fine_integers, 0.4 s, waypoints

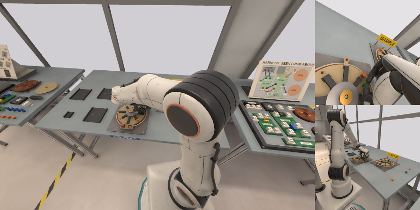R 535 188 31, 0 0 -100, 71 -70 0, 2, tips 25 49 155, 26 80 156, 9 64 89, -14 61 80, -31 59 72. Base. Head -8 47. Camera 20 146 630, 68 -10 -73, -14 -99 0
53482,18844,3073,28953,12133,-37,205,2494,4902,15451,2590,8044,15632,928,6430,8899,-1427,6121,7975,-3097,5933,7241,0,0,0,-1398,8188

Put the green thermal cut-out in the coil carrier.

53499,18815,3466,28967,12130,-89,740,2485,4485,15438,2588,8403,15670,930,6433,8891,-1467,6093,7978,-3014,5895,7294,-1,9,0,-1376,8200
